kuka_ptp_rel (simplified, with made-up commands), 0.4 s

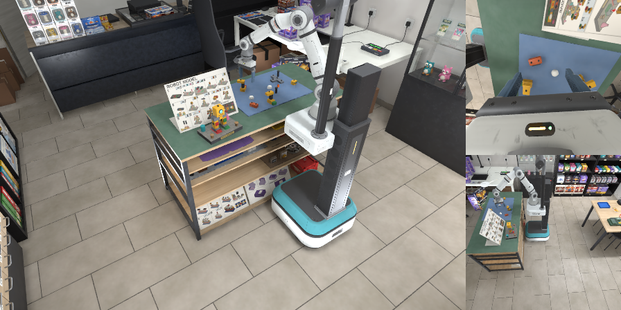R joints -26 23 103 0 54 -79, 518 229 217, 0 1 -100, 96 26 0, 90. Torso joints 500. Base. Camera -994 1189 1120, 66 -36 -65, -51 -86 -4

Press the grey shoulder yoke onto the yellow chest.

PTP_REL {A1 9.80, A2 1.97, A3 -0.94, A4 -0.05, A5 -1.18, A6 13.03}
